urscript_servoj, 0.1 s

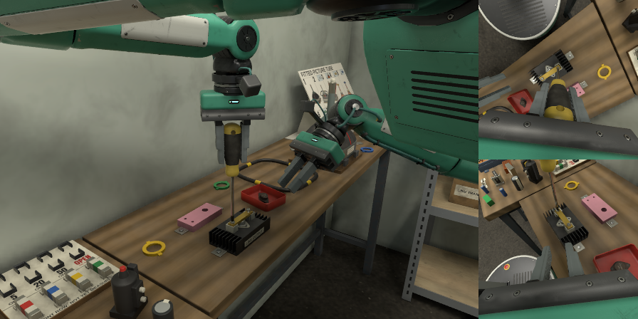R joints 9 21 -39 120 -124 72 -39, 391 31 102, 2 77 -64, 100 -3 -1, 24. L joints 84 47 -99 132 78 -84 -118, 401 166 190, 0 1 -100, 42 91 1, 31. Torso joints 685. Camera -116 492 414, 78 -51 -35, -55 -83 0
servoj([0.1563, 0.3726, -0.6769, 2.0976, -2.1651, 1.2615, -0.6796]) # right
rq_move(200) # right
servoj([1.4587, 0.8163, -1.7262, 2.3019, 1.3549, -1.4601, -2.0658]) # left
rq_move(183) # left
set_torso([0.685])

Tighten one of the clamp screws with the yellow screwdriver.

servoj([0.1581, 0.3718, -0.6763, 2.0988, -2.1645, 1.2636, -0.6774]) # right
servoj([1.4734, 0.8154, -1.7464, 2.3023, 1.3481, -1.4472, -2.4006]) # left
rq_move(255) # left
